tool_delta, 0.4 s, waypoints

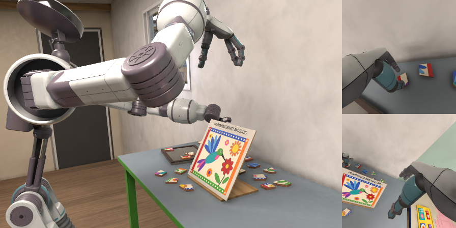R 179 -8 1054, 0 100 0, 97 0 24, 119, tips 21 -14 152, 30 130 154, 6 130 155. L 318 481 1595, 7 99 -7, -64 -1 -77, 19, tips 21 -31 153, 23 -86 155, 9 -54 93. Base. Camera 538, -1 16 99, 100 6 0

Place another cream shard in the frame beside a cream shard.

R500500500 L497499527500501501501t500500500i500500500m500500500 B500500500
